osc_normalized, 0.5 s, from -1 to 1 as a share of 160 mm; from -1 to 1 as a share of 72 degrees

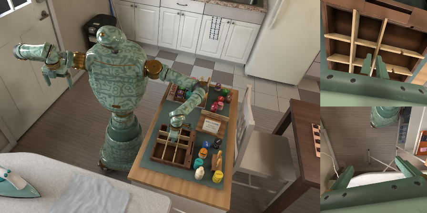R 332 -245 337, 0 0 -100, 0 100 0, 110. L 404 413 68, 0 1 -100, 99 -14 0, 14. Base. Camera 1227 354 1149, -71 -3 -70, -11 99 6

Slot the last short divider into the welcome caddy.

[0.000, 0.000, 0.000, 0.000, 0.000, 0.000, -1.00, -0.474, 0.457, 0.300, -0.008, -0.005, -0.027, 0.74, 0.000, 0.000, 0.000]
